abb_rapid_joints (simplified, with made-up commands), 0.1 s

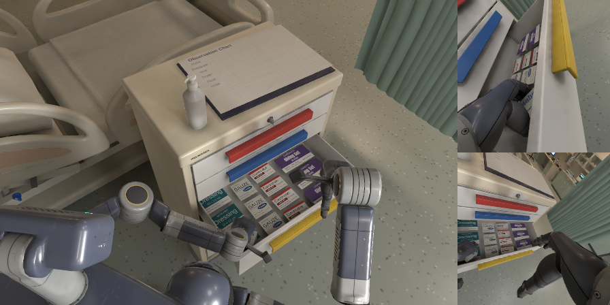R joints 91 95 -46 93 95 -97 6, 389 -448 453, 0 0 -100, 100 0 0, 96, tips 15 -12 123, 21 106 124, 4 106 125, -13 107 122, -28 104 102. L joints -38 73 -103 50 43 -72 89, 412 -252 52, 6 12 -99, -97 25 -3, 62, tips 15 -10 125, 21 -95 127, 4 -79 126, -12 -83 122, -28 -87 109. Torso joints 436. Camera -81 -311 1165, 61 13 -78, 19 -98 -2
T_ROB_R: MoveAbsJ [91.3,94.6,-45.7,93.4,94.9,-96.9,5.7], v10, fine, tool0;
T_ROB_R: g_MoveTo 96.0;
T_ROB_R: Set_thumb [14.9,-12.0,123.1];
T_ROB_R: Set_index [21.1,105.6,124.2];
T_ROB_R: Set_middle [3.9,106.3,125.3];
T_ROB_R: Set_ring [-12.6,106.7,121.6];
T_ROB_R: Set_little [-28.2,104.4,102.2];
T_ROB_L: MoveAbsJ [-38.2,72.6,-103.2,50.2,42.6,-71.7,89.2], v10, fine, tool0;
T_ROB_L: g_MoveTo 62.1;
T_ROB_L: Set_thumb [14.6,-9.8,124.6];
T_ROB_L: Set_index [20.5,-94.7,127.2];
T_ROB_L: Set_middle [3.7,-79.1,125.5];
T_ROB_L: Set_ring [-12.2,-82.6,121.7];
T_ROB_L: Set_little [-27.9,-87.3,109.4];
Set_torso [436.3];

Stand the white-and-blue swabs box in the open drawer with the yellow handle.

T_ROB_L: MoveAbsJ [-38.1,72.5,-103.2,50.2,42.5,-71.7,89.2], v10, fine, tool0;
T_ROB_L: g_MoveTo 63.8;
T_ROB_L: Set_thumb [14.6,-8.2,125.0];
T_ROB_L: Set_index [20.5,-96.2,127.2];
T_ROB_L: Set_middle [3.8,-80.7,125.7];
T_ROB_L: Set_ring [-12.2,-84.6,121.7];
T_ROB_L: Set_little [-27.9,-88.3,109.4];
